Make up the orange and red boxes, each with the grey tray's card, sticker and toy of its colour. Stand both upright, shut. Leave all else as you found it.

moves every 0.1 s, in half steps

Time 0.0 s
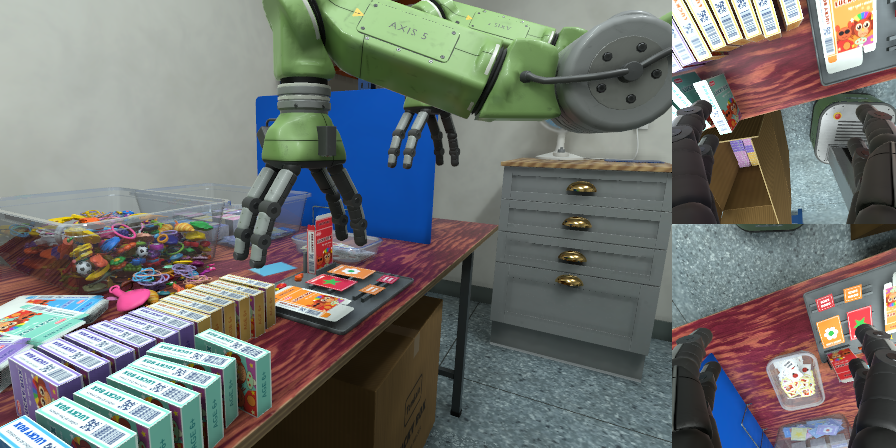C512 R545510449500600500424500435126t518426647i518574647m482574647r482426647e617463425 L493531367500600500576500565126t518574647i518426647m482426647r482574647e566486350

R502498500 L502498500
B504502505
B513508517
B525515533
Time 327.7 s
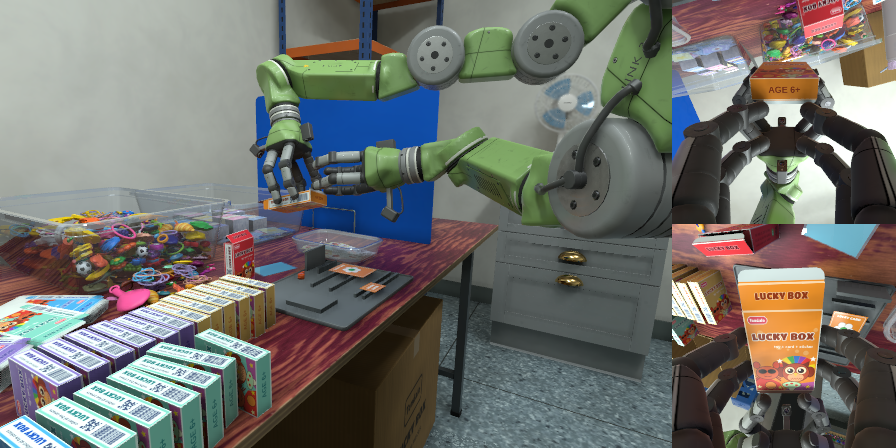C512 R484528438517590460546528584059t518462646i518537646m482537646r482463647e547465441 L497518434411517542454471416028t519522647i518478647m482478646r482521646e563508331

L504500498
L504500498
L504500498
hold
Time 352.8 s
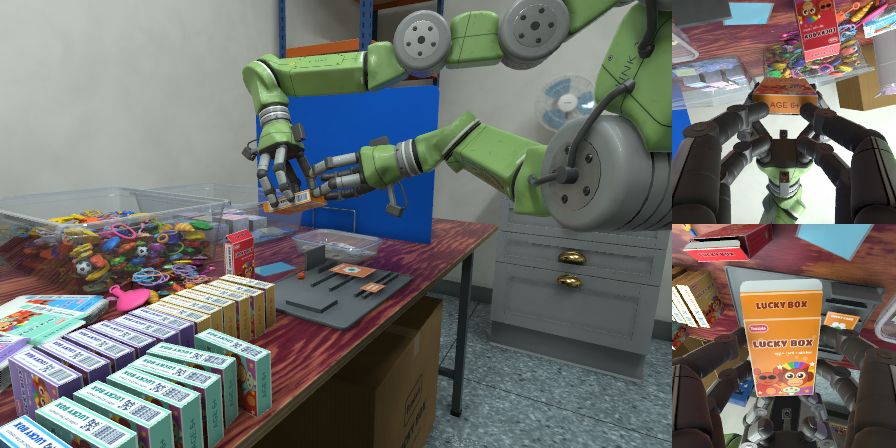C512 R482528439524591465545522587058t518463646i518537647m482537647r482463647e541459441 L497521434413531538455477414027t519522647i518478647m482479647r482521646e563507334

hold
L504500498
L504498498
L506498496
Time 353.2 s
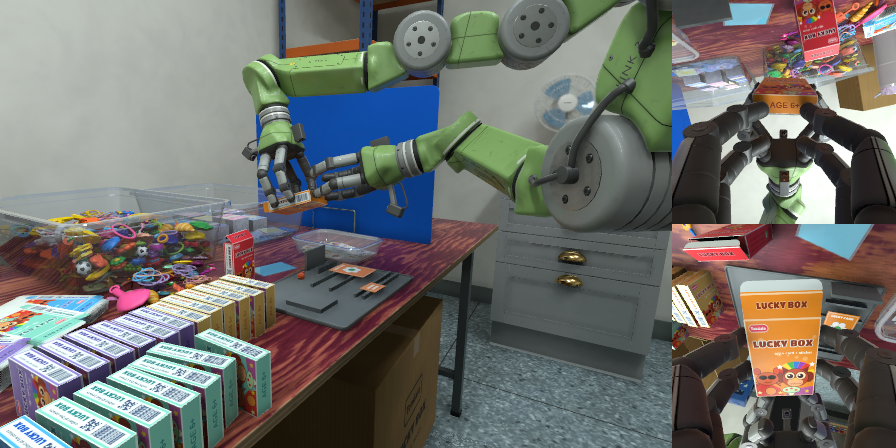C512 R482528439524590465545522587058t518463646i518537647m482537647r482463647e541459441 L497521433413531538455477414027t519522647i518478647m482479647r482521646e563507334

L506498496
hold
hold
L502500500
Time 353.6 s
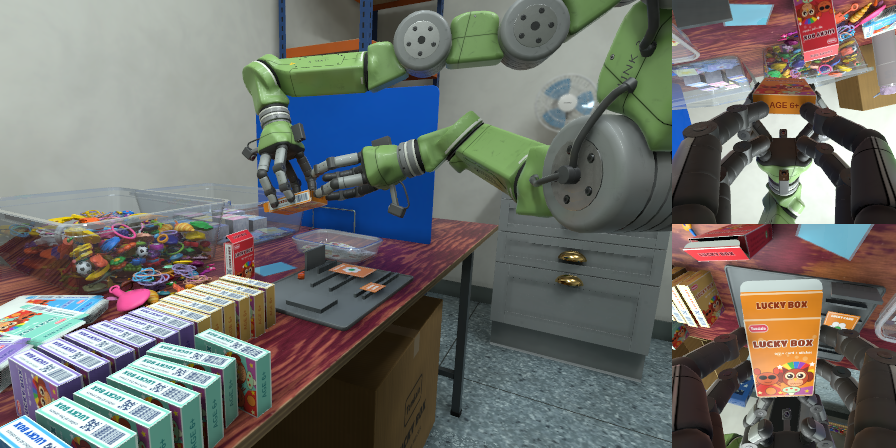C512 R482528439524591465545522587058t518463646i518537647m482537647r482463647e541459441 L497521433413531538455477414027t519522647i518478647m482479647r482521646e563507333

hold
hold
hold
L504498498
hold
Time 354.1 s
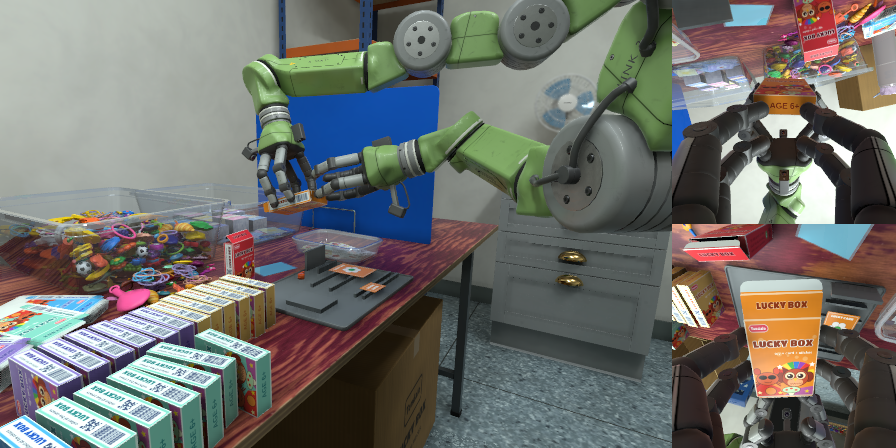C512 R482528439524591465545522587058t518463646i518537647m482537647r482463647e541459441 L498521433413531538455477414027t519522647i518478647m482479647r482521646e563507333

L504500498
L504500498
hold
hold
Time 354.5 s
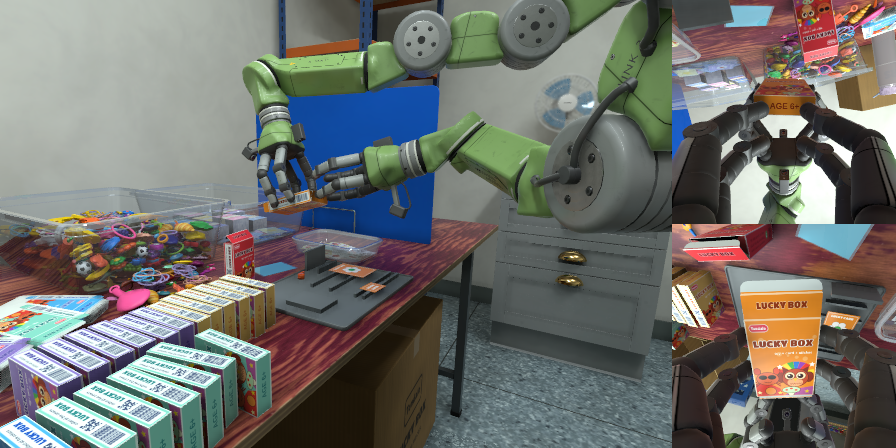C512 R482528439524591465545522587058t518463646i518537647m482537647r482463647e541459441 L498521433413531538455477414027t519522647i518478647m482479647r482521646e563507333

hold
L512496496t500506500i500495500m500494500r500506500
L520492489498500498500t500511500i500489500m500489500r500512500
L525494475498500492500t500516500i500484500m500484500r500516500
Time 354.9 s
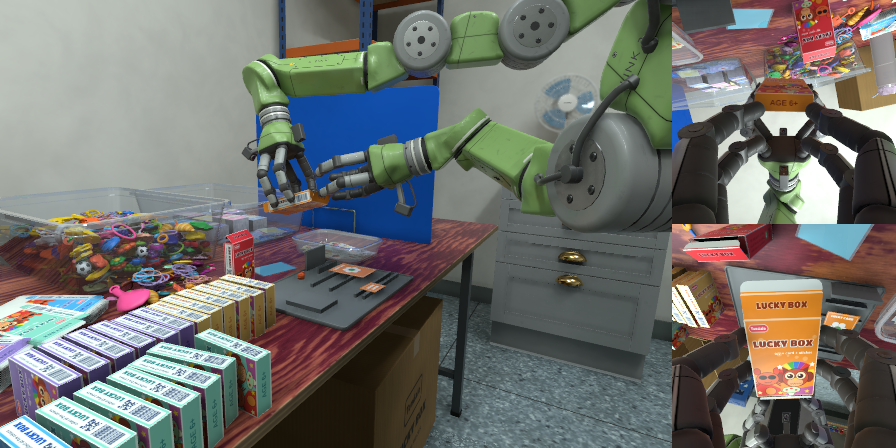C512 R482528439524590465545522587058t518463646i518537647m482537647r482463647e541459441 L501520431413532537454477414041t519529647i518472647m482472647r482528647e563507332

R504498500 L521502459498500484500t500513500i500486500m500486500r500514500
R506498500506502508500 L502518438499500470500
R510498502514504516500 L482528424499500458500
R516500502521506525500e571578472 L474530423497500454500r500502500
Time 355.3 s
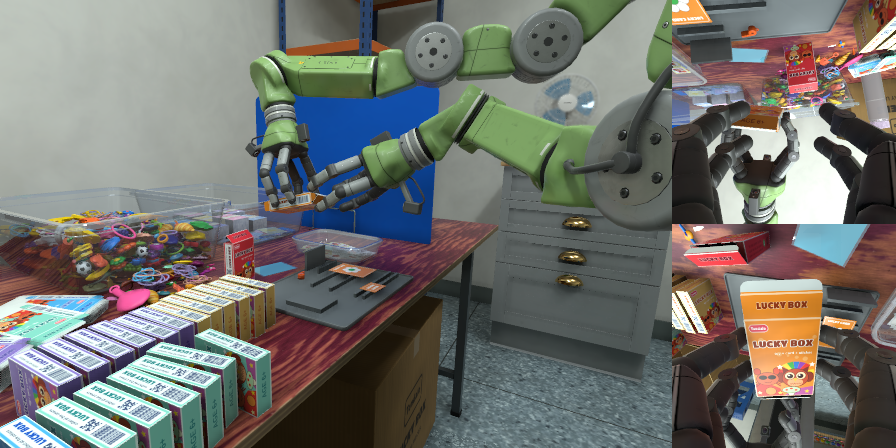C512 R483528440516594471545520587058t518463646i518537647m482537647r482463647e546464439 L500525418424553537450488414062t519539647i518461647m482461647r482539647e565504322

R520498502527506533500e581592466 L472528429495500454500
R524500505533508539500e593590460 L466524439493498454500e522486499
R526500507539510545500e605588455 L459518449487498452500e514498518
R526502509543512549500 L453512463479500449500
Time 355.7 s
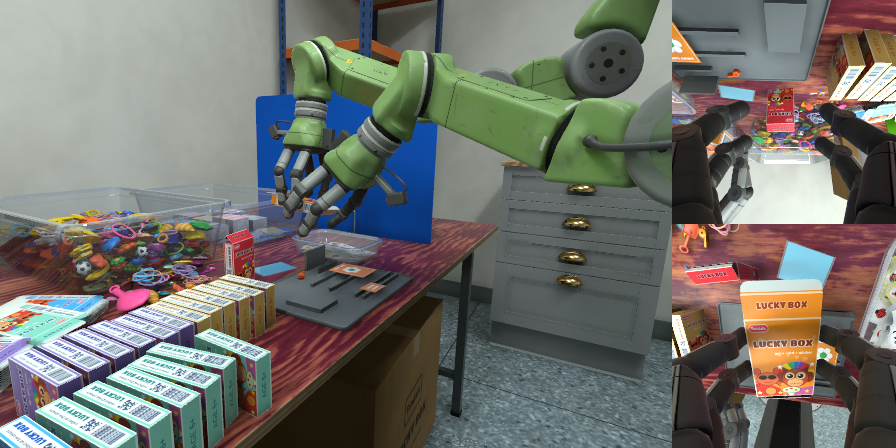C512 R487528441485599496546511588058t518463646i518537647m482537647r482463647e566483431 L492531405446578533448500415063t519540647i518461647m482461647r482540647e572500323

R526502507545512551500 L447502475471500449500
R524504507545512551500 L444496481469500451500
R524508507545510553500 L448494483471500453500
R522514507543508557500 L456494483475500459500
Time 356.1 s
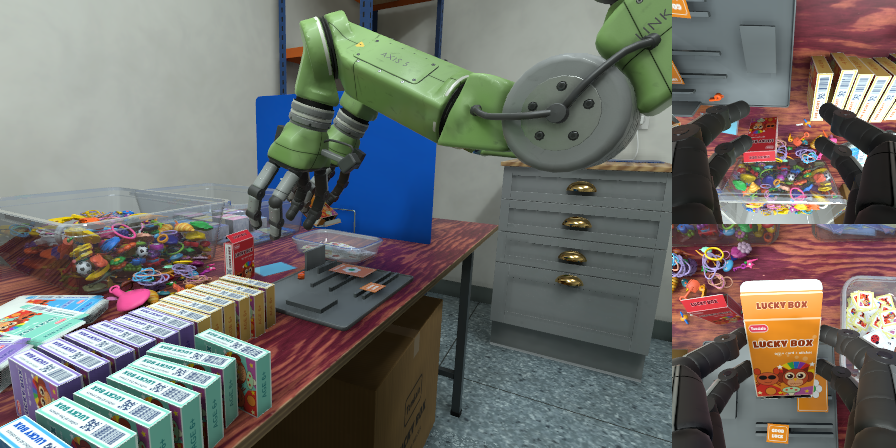C512 R491529444451582528551501586058t518463646i518537647m482537647r482463647e591500422 L482531400477596515448501415063t519540647i518461647m482461647r482540647e555495343

R520520506541506559500 L468494487481500472500
R518522506540504561500 L482496492488500482500
R516524506538502561500 L494498496494500492500
R516528504537502559500
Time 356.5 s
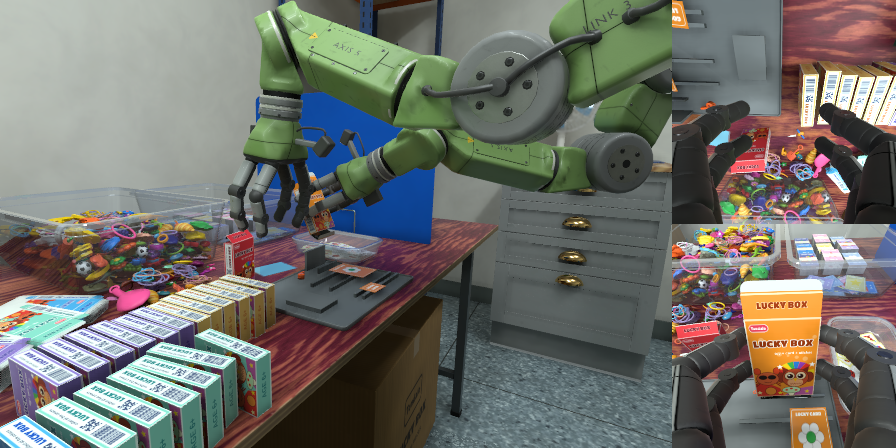C512 R493532447425544549554500584058t518463646i518537647m482537647r482463647e615509420 L478531399488599508447500415063t519540647i518461647m482461647r482540647e545489350

R514532504535500555500
R508536500529498547500
R504542498521498533500
R502540498512498518500
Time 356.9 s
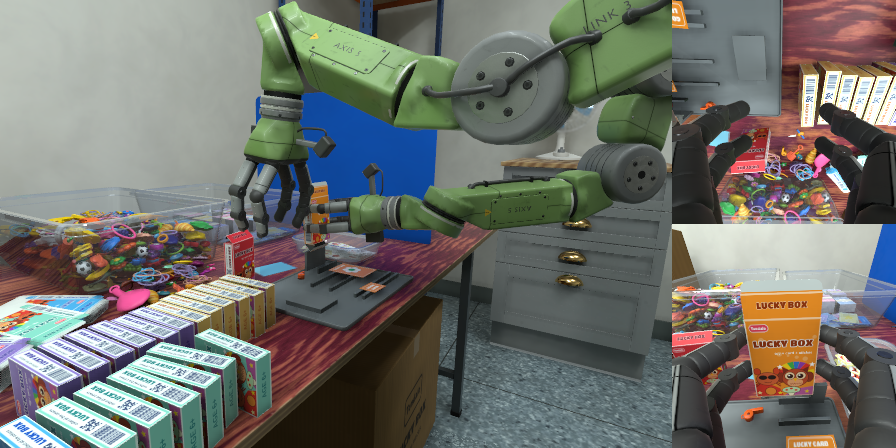C512 R495539448417511554554500584058t518463646i518537647m482537647r482463647e622513421 L478531399488599507447500415063t519540647i518461647m482461647r482540647e545490350

R500532498
R500520500502500502500
hold
hold
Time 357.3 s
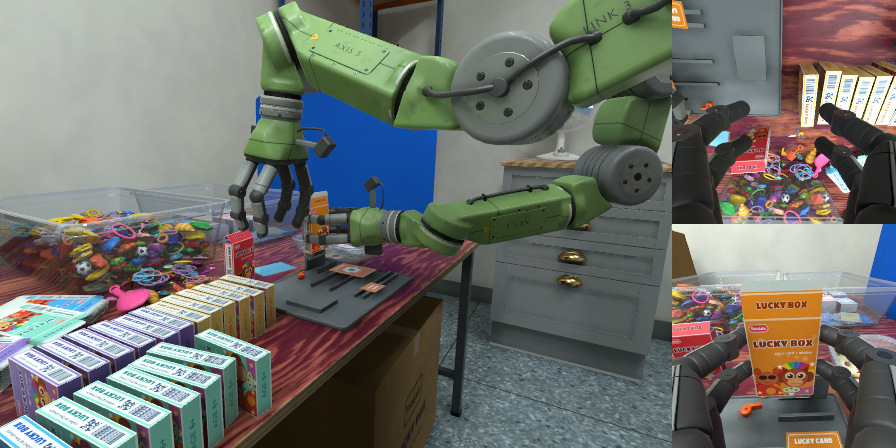C512 R494542448416509554554500584058t518463646i518537647m482537647r482463647e620514421 L478531399488599507447500415063t519540647i518461647m482461647r482540647e545490350

hold
R504510502
R508520504
R506524502498500498500
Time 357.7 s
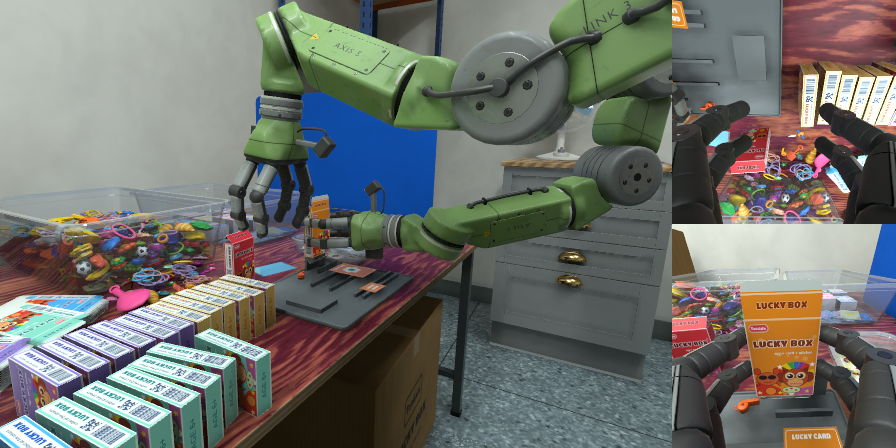C512 R495545448416509554554500584058t518463646i518537647m482537647r482463647e620514421 L478531399488599507447500415063t519540647i518461647m482461647r482540647e545490350

R504524500
R502520500
R500514500
R500510500500500498500
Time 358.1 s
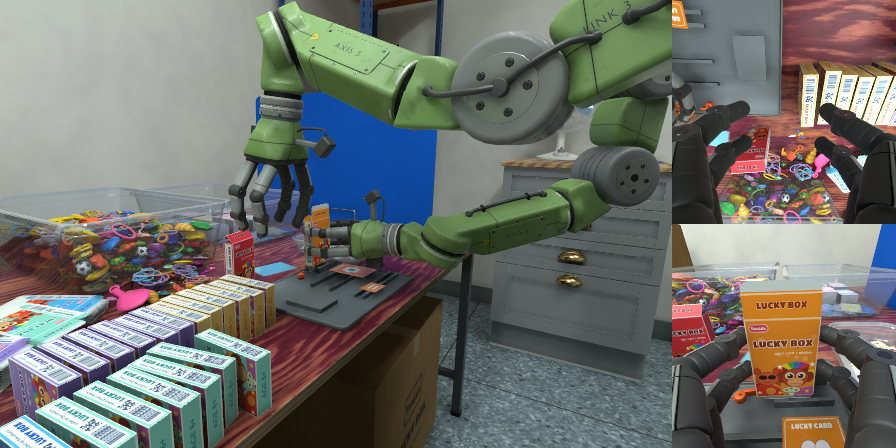C512 R495549448416510554554500584058t518463646i518537647m482537647r482463647e619514421 L478531399488599507447500415063t519540647i518461647m482461647r482540647e545490350

R500508500
R500506502
R498504502
R498502502
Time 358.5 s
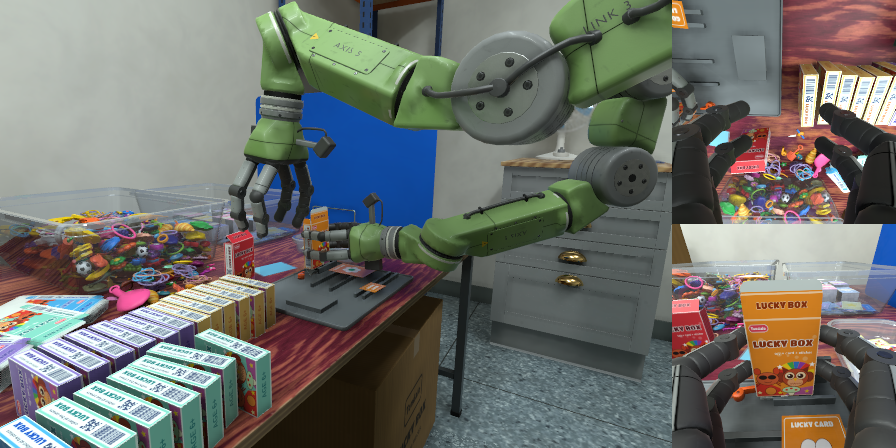C512 R494550449416511554554500584058t518463646i518537647m482537647r482463647e618514421 L478531399488599507447500415063t519540647i518461647m482461647r482540647e545490350

R498502500
R498504500
hold
R500502502
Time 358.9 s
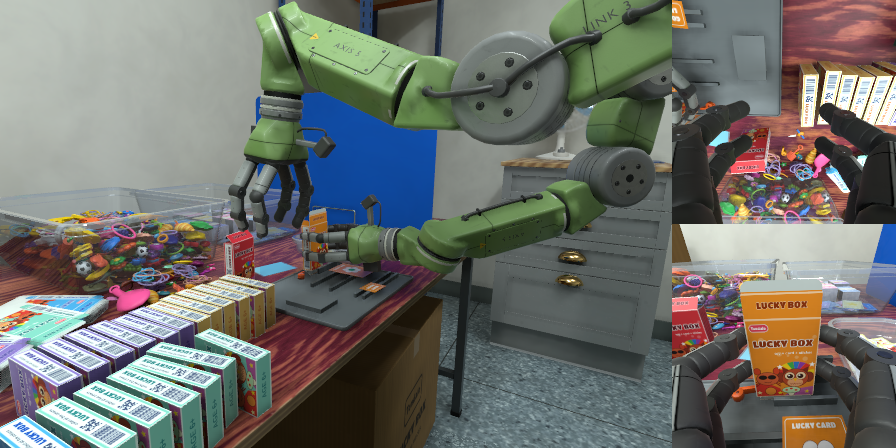C512 R494551449416511554554500584058t518463646i518537647m482537647r482463647e617514421 L478531399488599507447500415063t519540647i518461647m482461647r482540647e545490350

R500502500
R502502500
hold
hold
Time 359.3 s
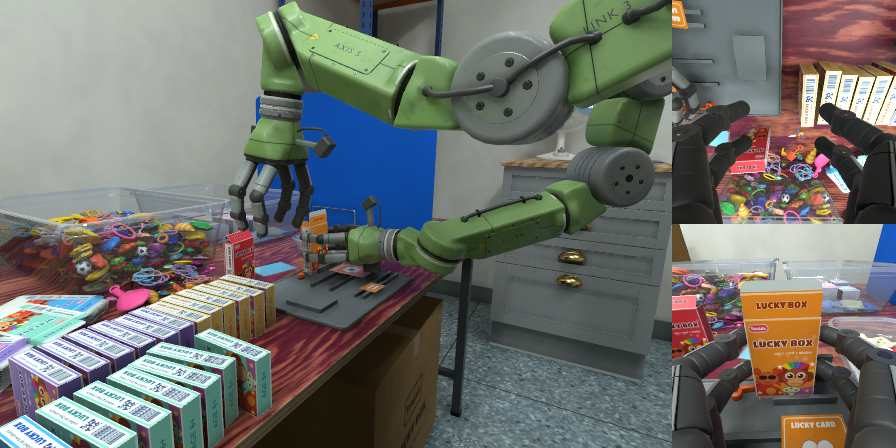C512 R494552449416511554554500584058t518463646i518537647m482537647r482463647e617514421 L478531399488599507447500415063t519540647i518461647m482461647r482540647e545490350

hold
hold
R500502500
hold
R502502498
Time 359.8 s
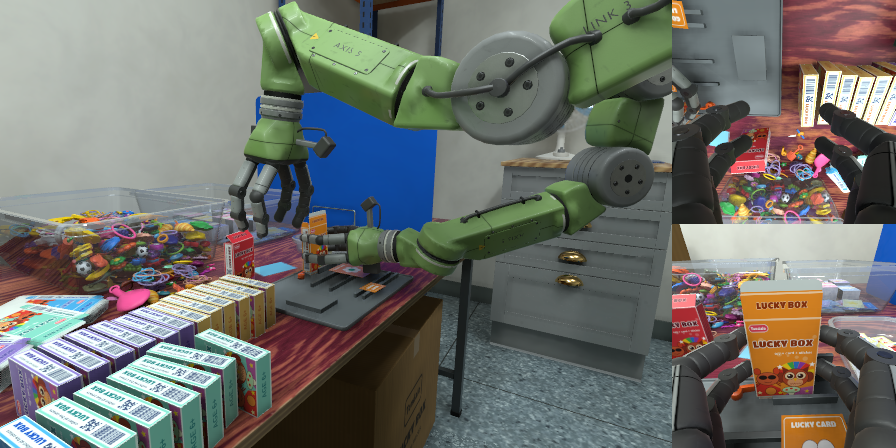C512 R494552449416511554554500584058t518463646i518537647m482537647r482463647e617514421 L478531399488599507447500415063t519540647i518461647m482461647r482540647e545490350

R502500498
hold
hold
hold
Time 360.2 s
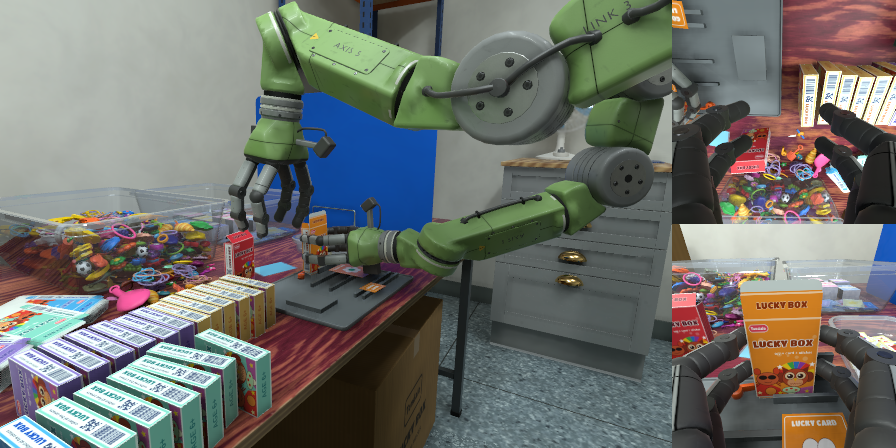C512 R494552449416511554554500584058t518463646i518537647m482537647r482463647e617514421 L478531399488599507447500415063t519540647i518461647m482461647r482540647e545490350

R502500500
R502502500
R500504500
R500504500
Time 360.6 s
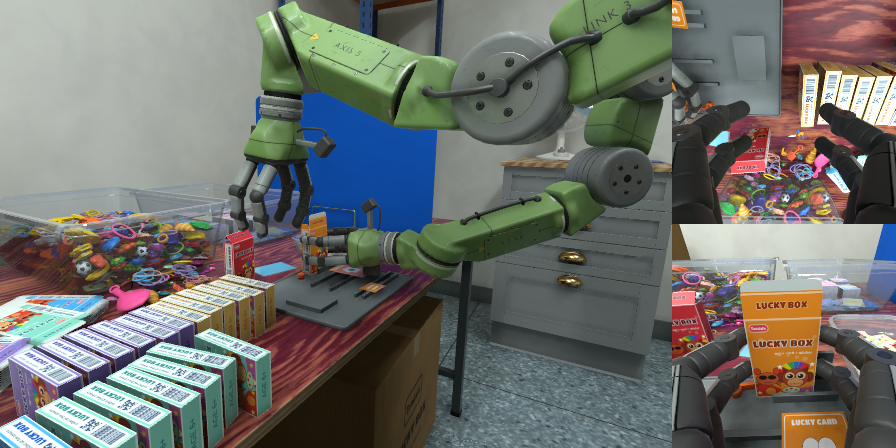C512 R494553449416511554554500584058t518463646i518537647m482537647r482463647e616514421 L478531399488599507447500415063t519540647i518461647m482461647r482540647e545490350

hold
hold
R502500498
hold
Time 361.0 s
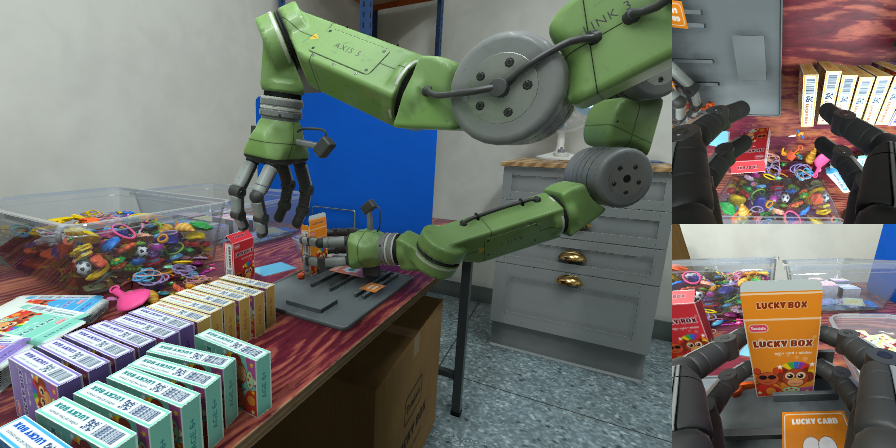C512 R494554449416511554554500584058t518463646i518537647m482537647r482463647e616514421 L478531399488599507447500415063t519540647i518461647m482461647r482540647e545490350

hold
hold
R502500500500500502500
R504500500502500504500
R504500500502500504500
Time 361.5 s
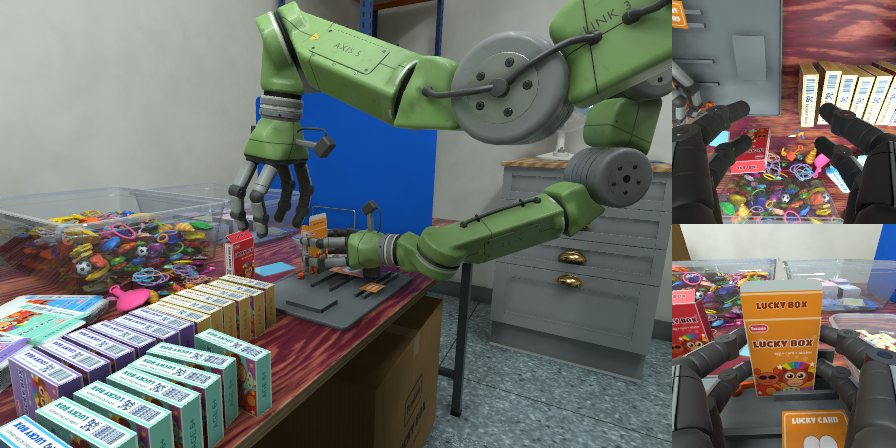C512 R494554449416510554554500584058t518463646i518537647m482537647r482463647e616514420 L478531399488599507447500415063t519540647i518461647m482461647r482540647e545490350

R502500498502500504500
R502498498
hold
hold
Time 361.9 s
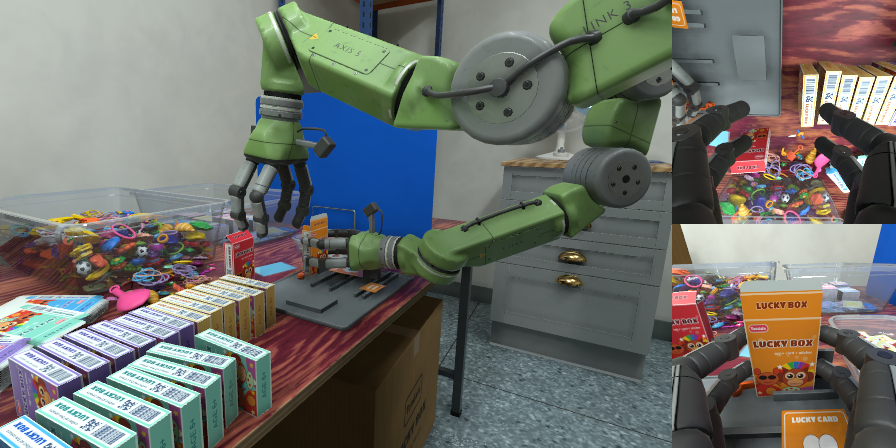C512 R494554449416508554554500584058t518463646i518537647m482537647r482463647e616515420 L478531399488599507447500415063t519540647i518461647m482461647r482540647e545490350

hold
Rt500502500i500496500m500496500r500504500
Rt500501500i500499500m500499500r500501500
Rt500499500i500501500m500501500r500499500
Rt500498500i500502500m500502500r500498500
Rt500497500i500502500m500502500r500498500
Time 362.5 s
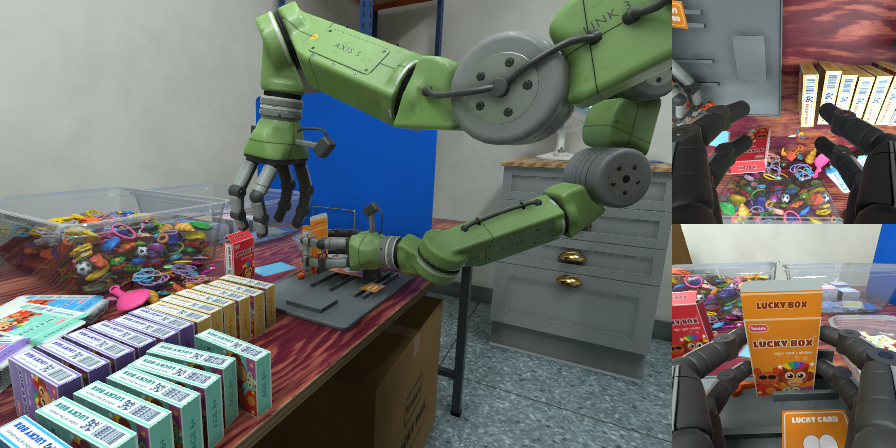C512 R494554449416508554554500584061t518461646i518538647m482538647r482461647e616515420 L478531399488599507447500415063t519540647i518461647m482461647r482540647e545490350

Rt500497500i500503500m500503500r500497500
Ri500503500m500503500r500497500
hold
hold
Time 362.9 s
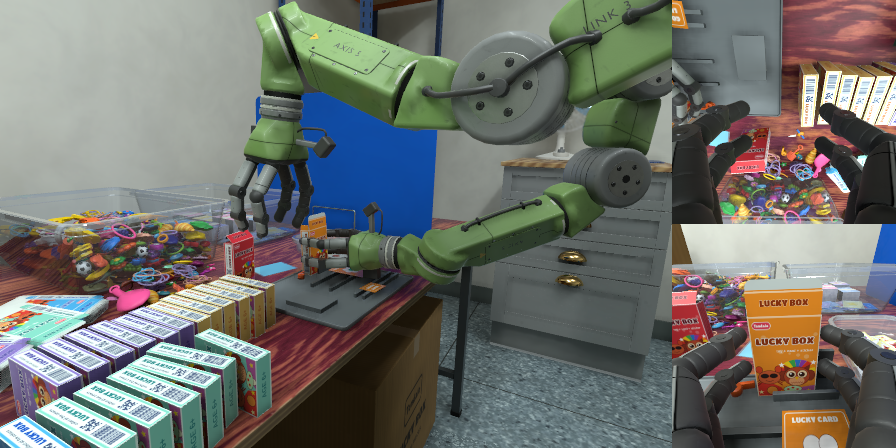C512 R494554449416508554554500584067t518459646i518541647m482542647r482458647e616515420 L478531399488599507447500415063t519540647i518461647m482461647r482540647e545490350

hold
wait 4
R508498494 L502482502498500498500
R518496488 L502462506496500494500
R529492477498500498500 L504436514492500488500
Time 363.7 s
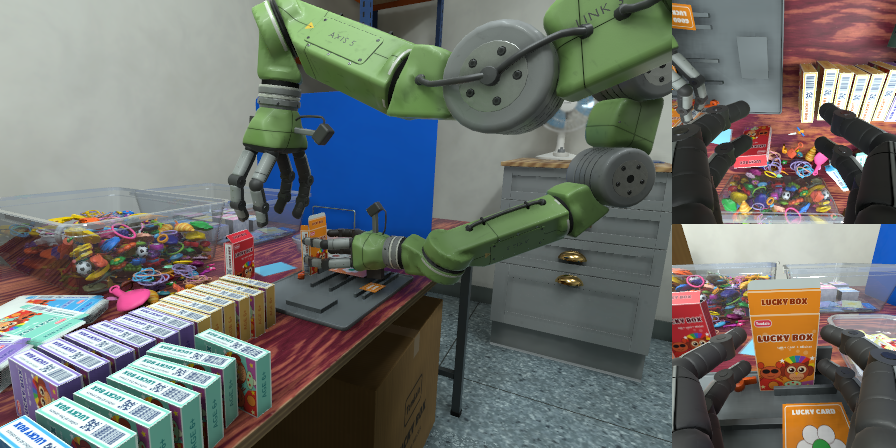C512 R496553447416508554554500584067t518459646i518541647m482542647r482458647e617514421 L478526400491599505447500415063t519540647i518461647m482461647r482540647e543487351

R531490465496498496500 L509420522490500486500
R519490452496498492500 L521422541492500488500
R501494442496498488500e504500504 L537442557494500490500e483446538
R476494435496496490500e474506497 L550466573e495468540
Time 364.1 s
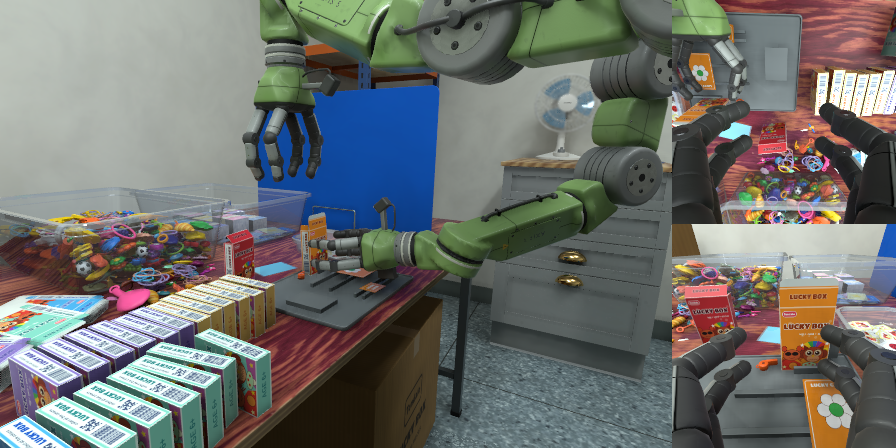C512 R499552436416515552553499585067t518458646i518542647m482542647r482458647e621514422 L484512409499600500448500415063t519540647i518461647m482461647r482540647e538474358

R458498435498496492500 L560484586e505486538
R443498441498496494500 L566502588
R437500450498496496500 L566516586
R429502468498494498500 L564534582
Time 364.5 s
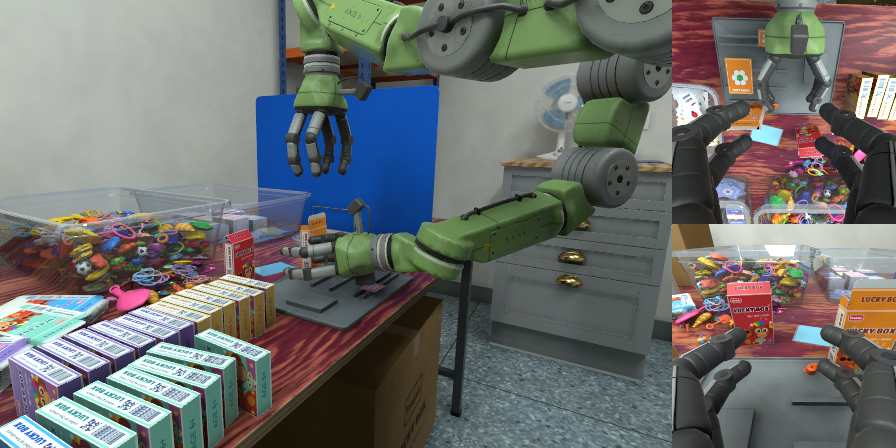C512 R486552425415519550550498586067t518458646i518542647m482542647r482458647e609514419 L497513428500600499448499415063t519540647i518461647m482461647r482540647e540472367

R424506486496490500500 L562546580
R426508500492486502500 L556560569
R432508506492486504500 L549572555
R448506507494490504500 L539588535
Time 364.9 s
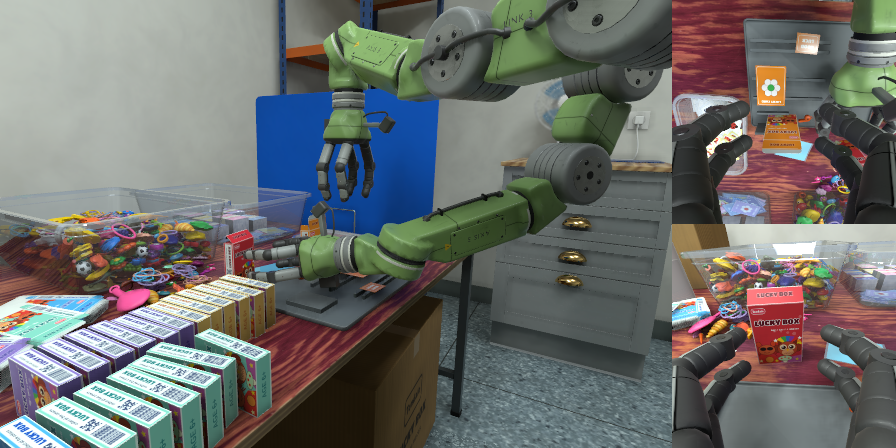C512 R470554425411519542543503590067t518458646i518542647m482542647r482458647e597513416 L509527442500600499448499415063t519540647i518461647m482461647r482540647e543477374

R466504505496492502500 L530600519502498500500
R484500502 L520604508502496500500
L514598502502496500500
L508576500502496500500
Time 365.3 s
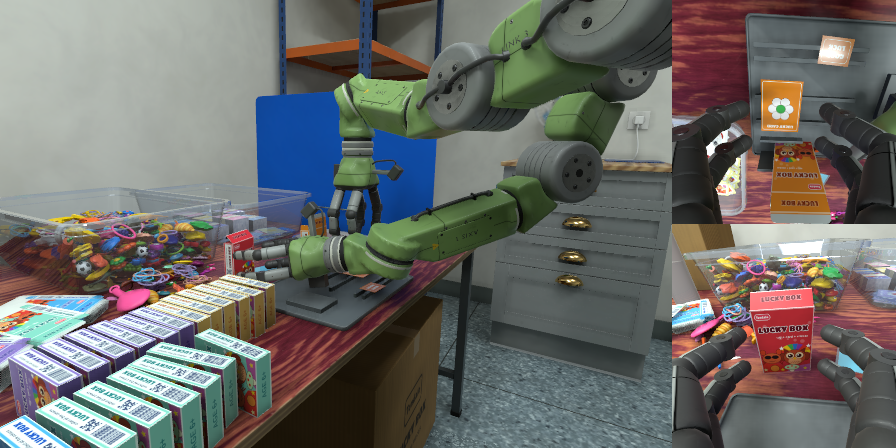C512 R467554425410519539541504591067t518458646i518542647m482542647r482458647e593512416 L513548444500600499450499414063t519540647i518461647m482461647r482540647e545486375

L504552498
L502526498502498502500
hold
hold
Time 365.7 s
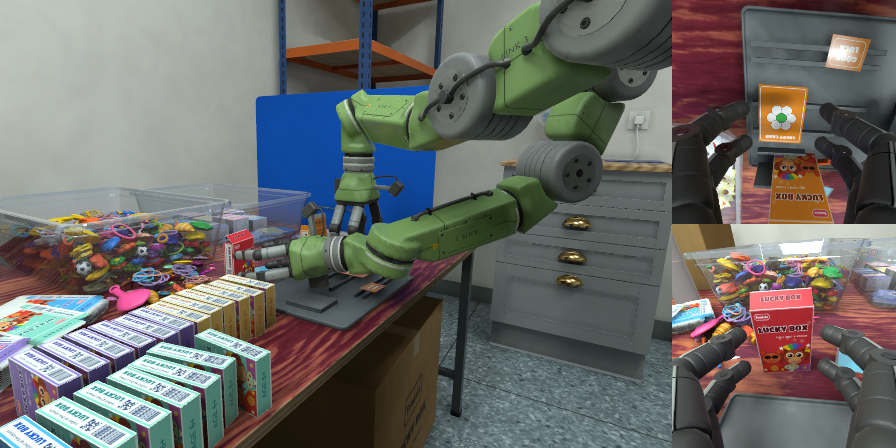C512 R467554425410519539541504591067t518458646i518542647m482542647r482458647e593512416 L513553444500600500451500413063t519540647i518461647m482461647r482540647e545488374

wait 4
R500500498
hold
hold
hold
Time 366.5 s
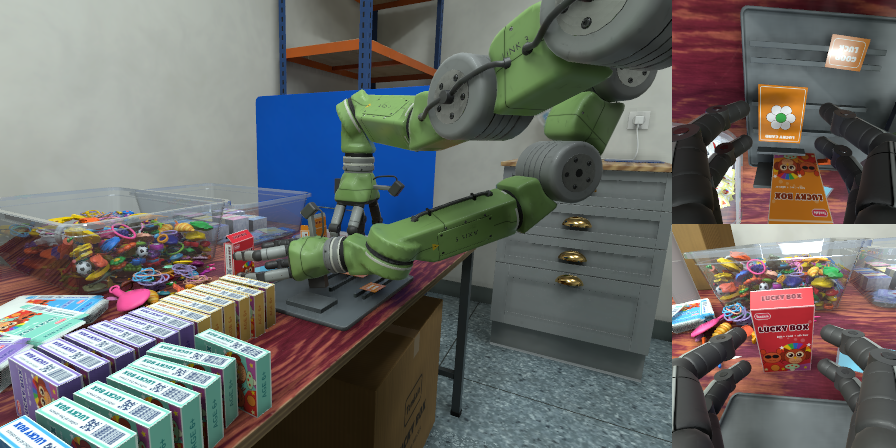C512 R467554425410519539541504591067t518458646i518542647m482542647r482458647e593512415 L513553444500600500451500413063t519540647i518461647m482461647r482540647e545488374

R498498502 L504510496500504500500
R492500504500502500500 L506522492500508500500
R486502506502502498500 L508530494
R480502507504502498500 L506530500
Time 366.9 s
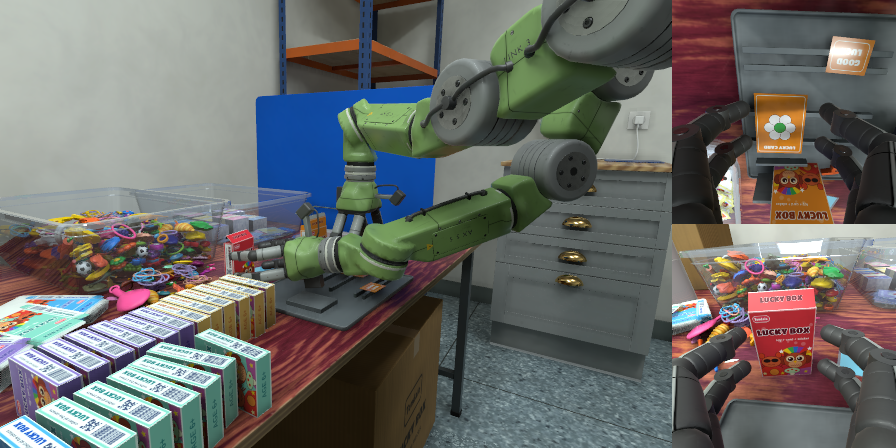C512 R465555426411519540542503591067t518458646i518542647m482542647r482458647e590511415 L514558443500600500448499415063t519540647i518461647m482461647r482540647e546490373

R478504509504504498500 L504528502
R478504511504504498500 L502522502
R484502508 L502514500
R490500504 L502508498
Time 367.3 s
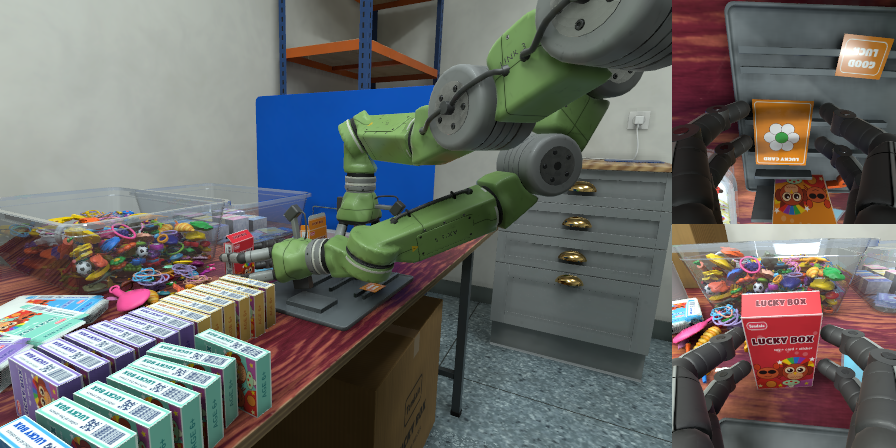C512 R460556428412519543543501590067t518458646i518542647m482542647r482458647e584509414 L514562443500600500448500415063t519540647i518461647m482461647r482540647e546491374

R496498502 L500504496
R500498500500502500500 L498502494
L496502492
L494500490
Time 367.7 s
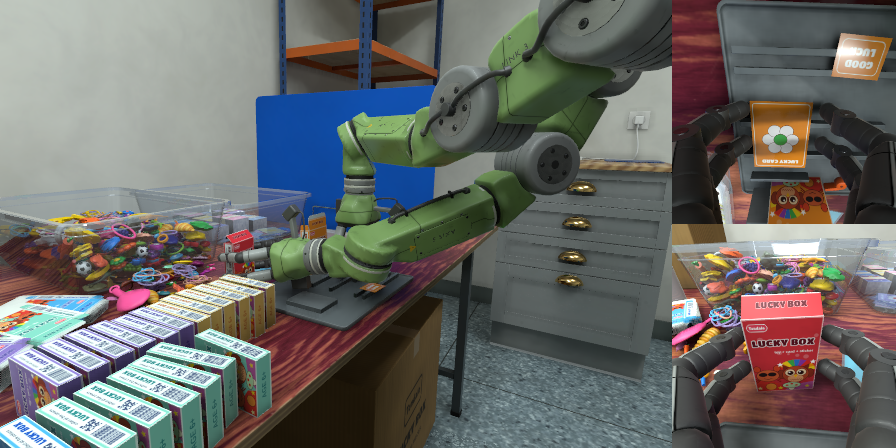C512 R460556428412519543544501590067t518458646i518542647m482542647r482458647e583509414 L513563442500600500448500415063t519540647i518461647m482461647r482540647e546492373

L492500488
L490500486
L490498486
L490498486
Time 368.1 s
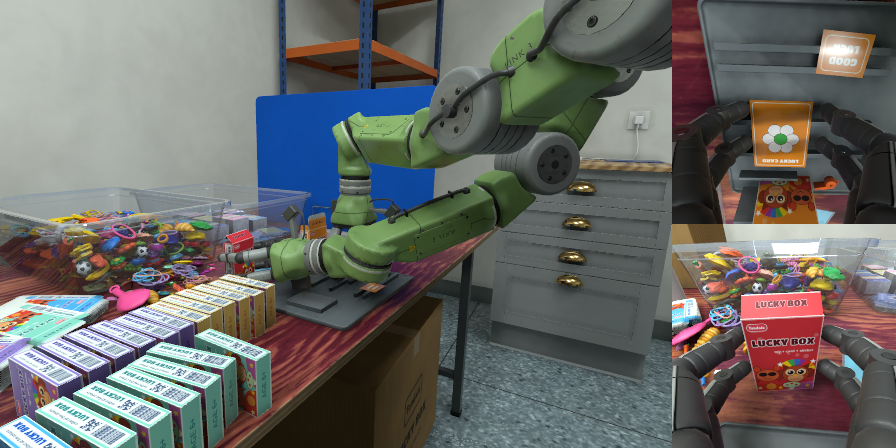C512 R460556428412519543544501590067t518458646i518542647m482542647r482458647e583509414 L511563439500600500448500415063t519540647i518461647m482461647r482540647e545492371

L494500490
L498500496
L500494500
L502492504
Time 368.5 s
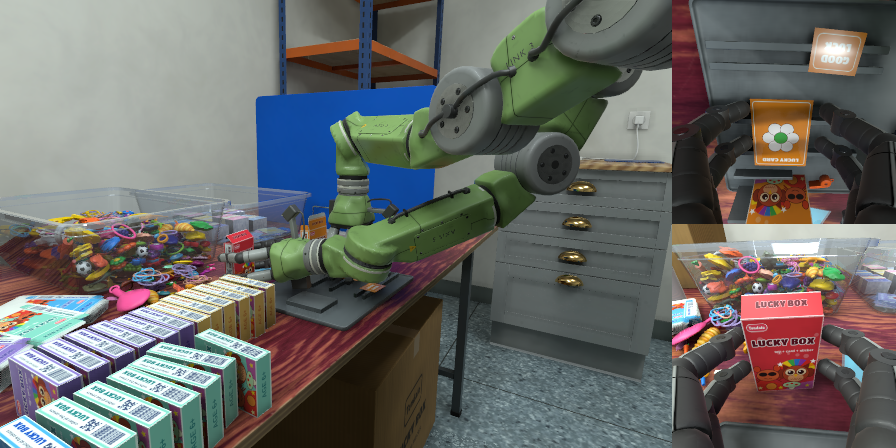C512 R460556428412519543544501590067t518458646i518542647m482542647r482458647e583509414 L510562439500600500448500415063t519540647i518461647m482461647r482540647e545493370

L500488506
L494486508
L484488512
L476494515
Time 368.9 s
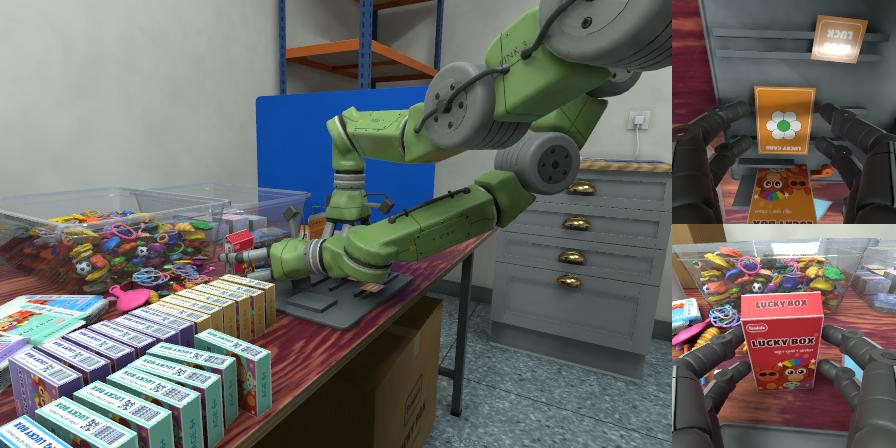C512 R460556428412519543544501590067t518458646i518542647m482542647r482458647e583509414 L508560441500600500448500415063t519540647i518461647m482461647r482540647e544491372

L476498515
L482500512
L490500506
L496500502
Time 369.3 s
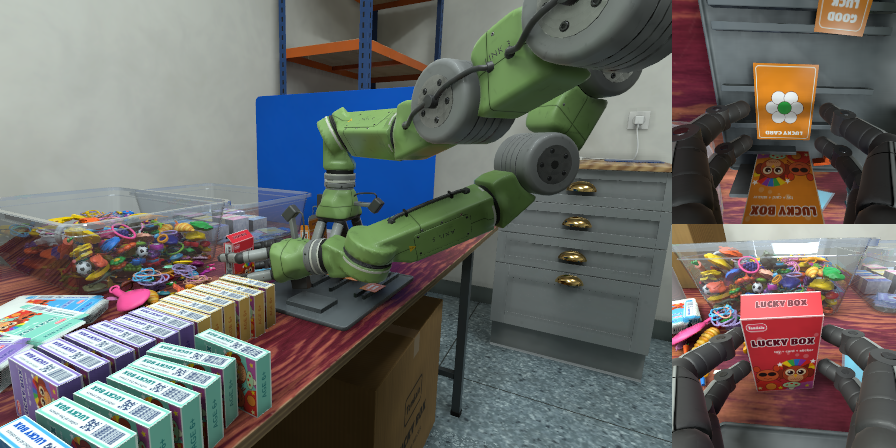C512 R460556428412519543544501590067t518458646i518542647m482542647r482458647e583509414 L504561443500600500448500415063t519540647i518461647m482461647r482540647e541490376

L500500500
hold
hold
L502504498
L502508498
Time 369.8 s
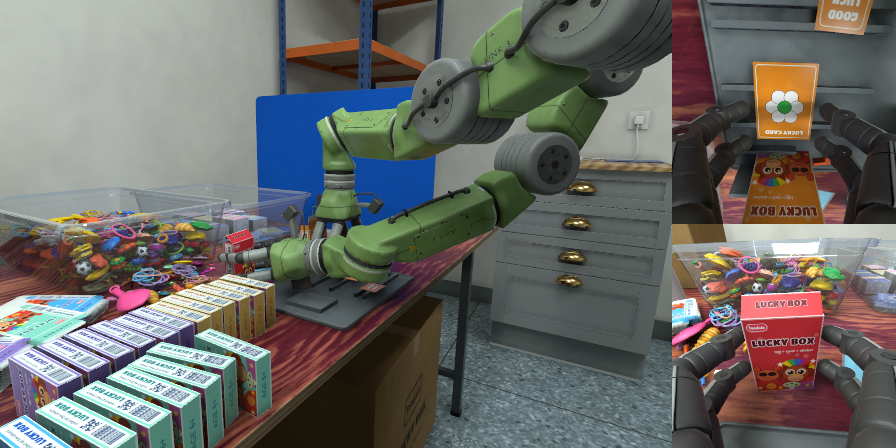C512 R460556428412519543544501590067t518458646i518542647m482542647r482458647e583509414 L504561443500600500448500415063t519540647i518461647m482461647r482540647e541490376

L502510498500502500500
L502510500
L502508500
L502504500
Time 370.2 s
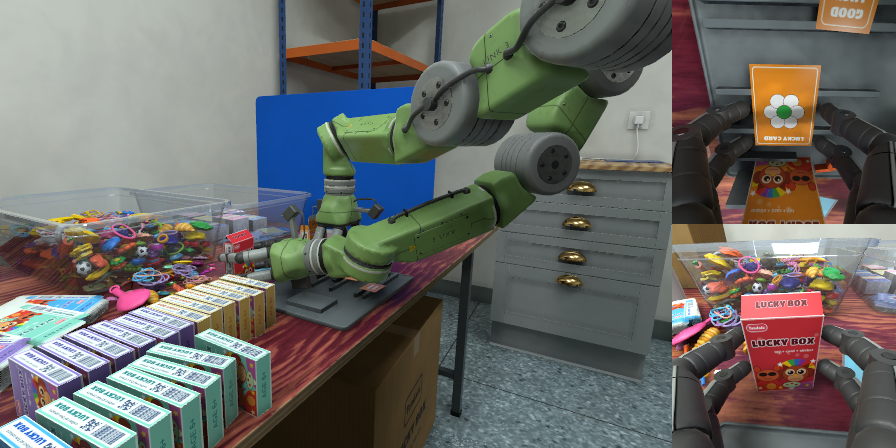C512 R460556428412519543544501590067t518458646i518542647m482542647r482458647e583509414 L504563443500600500447500415063t519540647i518461647m482461647r482540647e541490376

hold
Li500499500
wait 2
Rt500505500i500495500m500495500r500505500 Lt500495500i500505500m500505500r500495500
hold
Rt500505500i500495500m500495500r500505500 L500502498t500495500r500495500
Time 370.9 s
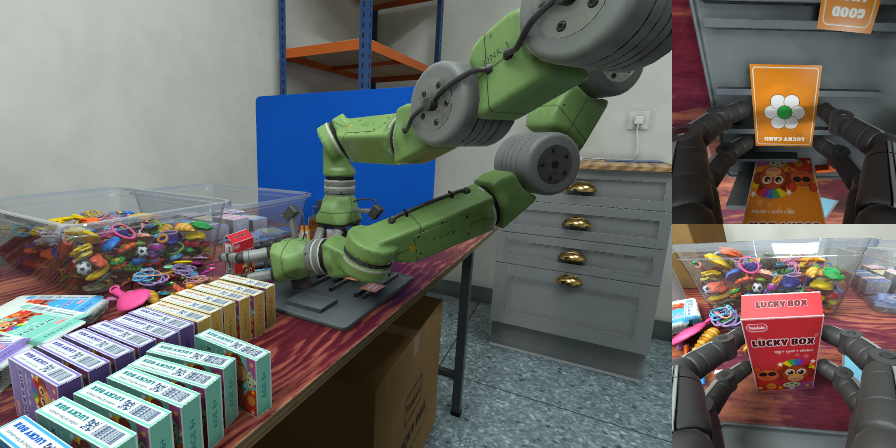C512 R460556428412519543544501590061t518462646i518539647m482539647r482461647e583509414 L504563443500600500447500415058t519536647i518462647m482463647r482537647e541490376

Rt500501500i500495500m500495500r500505500 L500502498500500500500t500499500i500501500m500501500r500499500
Rt500501500i500498500m500498500r500502500 Lt500499500i500502500m500502500r500498500
hold
Rt500502500
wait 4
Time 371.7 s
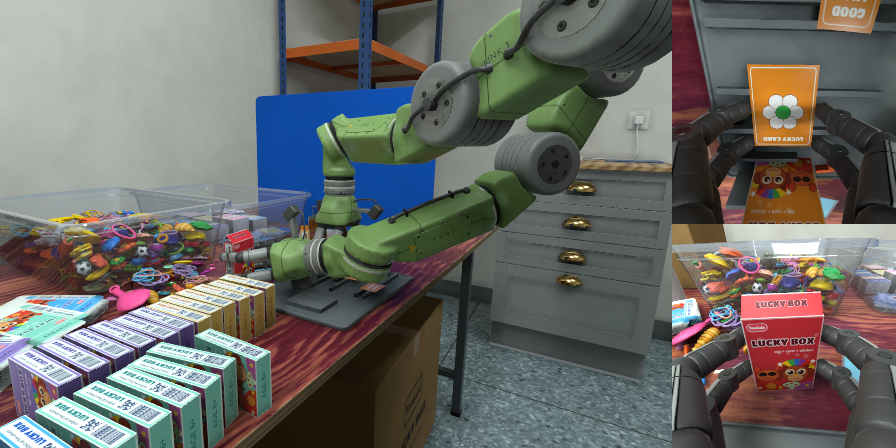C512 R460556428412519543544501590060t518462647i518538647m482538647r482462647e583509414 L504564443500600500447500415057t519535647i518462647m482463647r482536647e541490376

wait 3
L502496498
L502486498
L502466500
L504446500
